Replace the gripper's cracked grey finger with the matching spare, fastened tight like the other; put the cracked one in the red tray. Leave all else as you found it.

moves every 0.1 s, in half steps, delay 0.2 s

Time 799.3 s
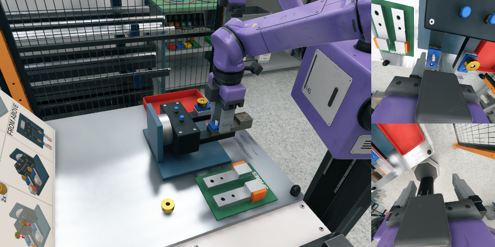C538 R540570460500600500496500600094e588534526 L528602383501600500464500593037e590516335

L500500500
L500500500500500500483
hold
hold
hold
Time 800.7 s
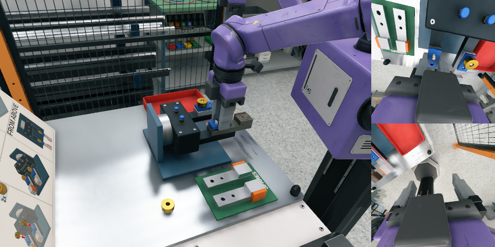C538 R540570460500600500496500600094e588534526 L528600382500600500464500593028e590515335

L450440458e495508485
L423456436e472520480
L403470419e456530480
L391482409
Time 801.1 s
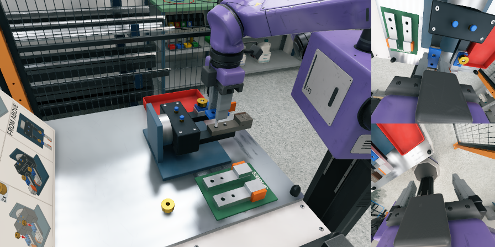C538 R540569460500600500496500600094e588534526 L524590379500600500464500593028e592515334

L391494409
L398520413
L406548420499500503500
L411578426
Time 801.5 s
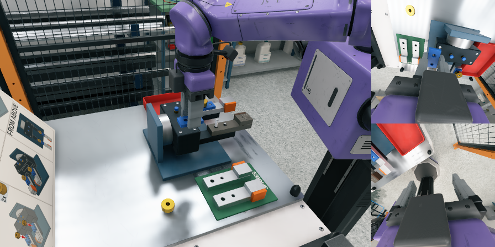C538 R540570460500600500496500600094e588534526 L506587364501600501464500593028e584520331

L416596431e434568489
L420608435e433576491
L423612436e434582493
L425608437
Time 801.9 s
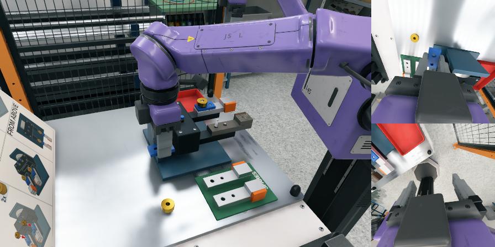C538 R540570460500600500496500600094e588534526 L491599352501600500464500593028e573530331

L430602441
L443582453
L460560469
L476532483
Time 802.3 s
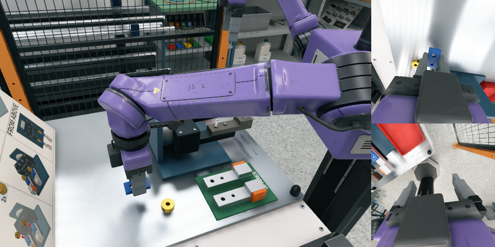C538 R540570460500600500496500600094e588534526 L479617341501600500464500593028e562544330

hold
hold
L501500502
hold
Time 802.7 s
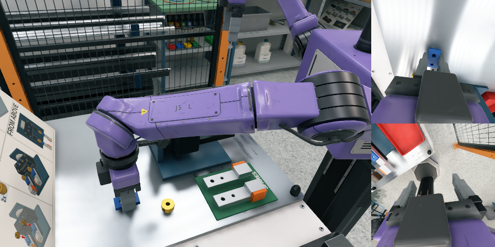C538 R540570460500600500496500600094e588534526 L475623338500600500464500593028e557552332

hold
L500500500
L500504500
L500508500
L500512500
L500512500
